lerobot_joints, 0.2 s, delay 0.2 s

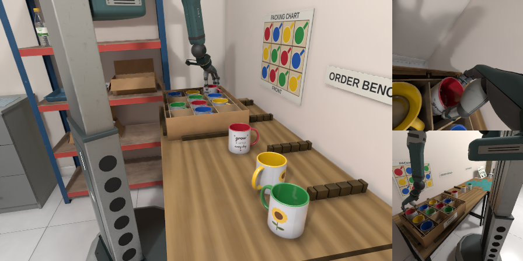R joints -12 82 88 -27 -5, 598 132 123, 1 -5 -100, 96 28 0, 71, tips 15 4 125, 21 91 126, 4 88 125. Torso joints 963. Base. Camera -259 -886 442, 53 74 -41, 80 -60 -5
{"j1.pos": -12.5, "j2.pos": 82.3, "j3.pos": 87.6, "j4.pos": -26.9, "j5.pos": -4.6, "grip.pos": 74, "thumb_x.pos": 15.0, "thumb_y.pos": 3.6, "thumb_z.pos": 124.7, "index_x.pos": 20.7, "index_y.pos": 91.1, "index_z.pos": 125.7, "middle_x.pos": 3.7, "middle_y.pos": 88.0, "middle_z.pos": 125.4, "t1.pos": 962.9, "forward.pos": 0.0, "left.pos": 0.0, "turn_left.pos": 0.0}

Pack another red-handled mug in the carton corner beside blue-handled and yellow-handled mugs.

{"j1.pos": -12.5, "j2.pos": 86.2, "j3.pos": 83.7, "j4.pos": -27.2, "j5.pos": -4.6, "grip.pos": 58, "thumb_x.pos": 17.8, "thumb_y.pos": 43.8, "thumb_z.pos": 118.6, "index_x.pos": 19.9, "index_y.pos": 62.7, "index_z.pos": 123.6, "middle_x.pos": 4.8, "middle_y.pos": 73.7, "middle_z.pos": 123.4, "t1.pos": 963.1, "forward.pos": 0.0, "left.pos": 0.0, "turn_left.pos": 0.0}
